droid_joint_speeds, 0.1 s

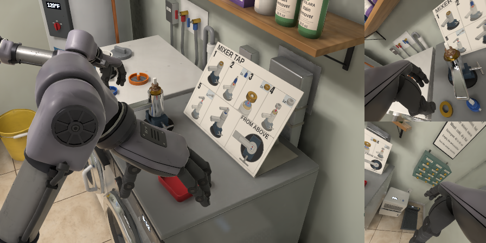R joints 19 18 130 -162 110 -168, 457 -199 403, 0 0 -100, 100 0 0, 96, tips 15 -12 123, 26 105 124, 5 106 125, -16 106 122, -40 102 103. L joints -23 39 105 -1 -63 72, 358 529 173, 2 2 -100, -65 -76 -3, 46, tips 15 -14 124, 23 -74 125, 5 -74 125, -11 -40 66, -27 -37 60. Torso joints 775. Base. Camera 430 -603 822, 12 80 -59, 99 -15 -1

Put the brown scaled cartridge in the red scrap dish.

[0.00, -0.02, 0.00, -0.01, 0.00, -0.01, 0.00, 0.000, 0.000, 0.000, 0.000, 0.000, 0.000, 0.000, 0.000, 0.000, 0.000, 0.000, 0.000, 0.000, 0.000, 0.000, 0.53, 0.14, 0.02, 0.63, -0.06, -0.95, 0.55, 0.000, 0.000, 0.000, -0.003, 0.023, -0.005, 0.000, 0.024, -0.005, 0.000, 0.000, 0.000, 0.000, 0.000, 0.000, -0.001, 0.000, 0.000, 0.00]
